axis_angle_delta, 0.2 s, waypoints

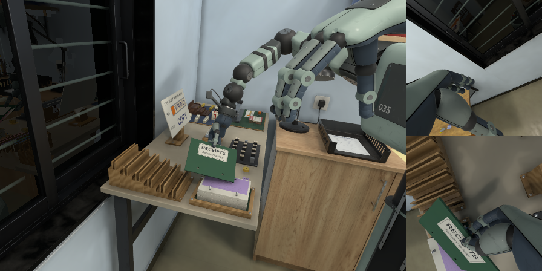R 481 -275 945, 25 86 -44, 20 -49 -85, 0, tips 13 33 104, 19 45 105, 3 45 104, -11 43 102. L 492 241 1245, 0 0 -100, -100 0 0, 81, tips 13 10 103, 18 -89 104, 3 -89 105, -11 -90 102. Base. Camera 661 472 1315, -17 -90 -40, -98 15 8

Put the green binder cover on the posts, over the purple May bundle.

right position: -2.7 0.5 -1.7; rotation: 0.82 0.25 -0.51 9.5; gripper: 0.0; thumb: 0.0 1.6 -0.6; index: -0.2 -0.9 -0.4; middle: 0.1 -0.3 -0.1; ring: 0.1 -0.1 -0.1
left position: 0.0 0.0 0.0; rotation: -0.27 -0.96 0.10 0.1
